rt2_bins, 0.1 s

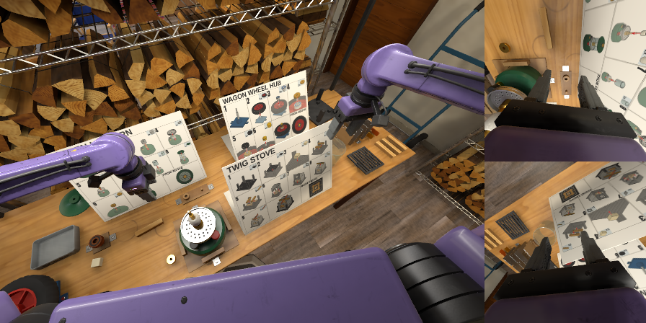R 459 -372 288, 0 1 -100, -7 100 1, 58. L 408 250 168, 0 0 -100, 99 12 0, 53. Base. Camera 119 -10 714, 54 -8 -84, -15 -99 0

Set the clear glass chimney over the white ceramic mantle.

0 134 115 118 127 128 166 97 124 146 129 128 128 128 110 128 128 128
